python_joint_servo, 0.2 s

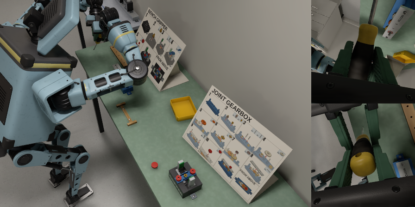R joints 123 26 -64 106 -76 81 18, 449 13 252, 0 56 -83, 91 -34 -23, 32. L joints 129 33 -85 94 -40 77 135, 450 30 228, -41 -62 -67, 91 -35 -23, 32. Torso joints 354. Base. Camera -233 -1180 1184, 45 50 -74, 74 -67 0
right.servo_j([2.140, 0.454, -1.115, 1.851, -1.333, 1.418, 0.310])
right.gripper.move(0.032)
left.servo_j([2.259, 0.583, -1.475, 1.637, -0.695, 1.338, 2.355])
left.gripper.move(0.032)
torso.move(0.354)
base.move(0.000, 0.000, 0.000)

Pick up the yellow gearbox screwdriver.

right.servo_j([2.140, 0.454, -1.115, 1.851, -1.333, 1.418, 0.311])
right.gripper.move(0.000)
left.gripper.move(0.058)
